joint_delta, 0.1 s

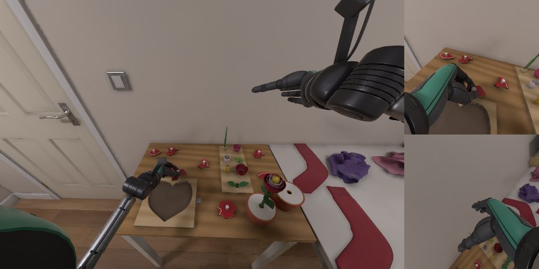R joints 83 49 -61 130 -147 83 -36, 517 -64 457, 63 68 -39, 71 -70 -6, 96, tips 15 -12 123, 21 106 124, 4 106 125, -13 107 122, -28 104 102. L joints -18 16 3 125 9 -49 68, 453 239 77, 47 -51 -72, -73 -68 0, 2, tips 15 -33 125, 16 -58 126, 6 -44 67, -10 -41 59, -22 -40 54. Torso joints 311. Camera 113 23 580, 76 21 -61, 26 -97 -2

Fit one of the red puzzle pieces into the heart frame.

R499500499500499499501500 L450422485546348487582498t501491498i501508498m500500500r500500500l500501501
